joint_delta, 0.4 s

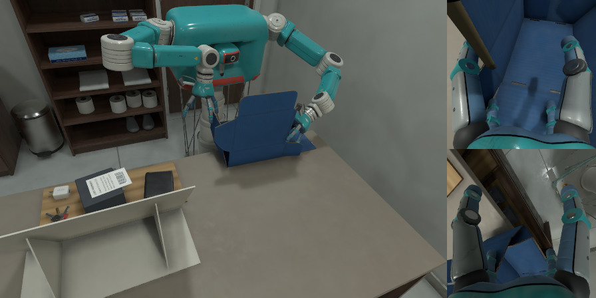R joints 88 57 -78 133 86 -91 -6, 344 -191 940, 14 -15 -98, -17 97 -17, 126, tips 0 -73 123, 73 0 124, 0 73 123, -74 0 122. L joints 55 48 -60 88 -62 40 -104, 517 84 878, 13 -85 -51, -65 -46 61, 126, tips 0 73 123, 73 0 123, 0 -71 125, -73 0 123. Torso joints 411. Base. Camera 1186 -491 1531, -68 33 -65, 39 92 6

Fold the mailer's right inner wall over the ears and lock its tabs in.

R584325393479443407671500t500501500i500500500m500501500r501500500 L482484506479509505470500i498500501m500480485r491500496
